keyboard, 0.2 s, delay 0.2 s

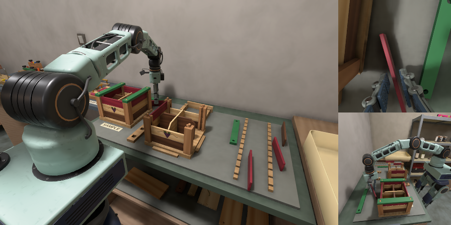R -82 439 979, 0 100 0, 1 0 100, 23. Base. Camera 496, 0 48 88, 100 1 0

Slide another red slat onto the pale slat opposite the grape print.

> x15
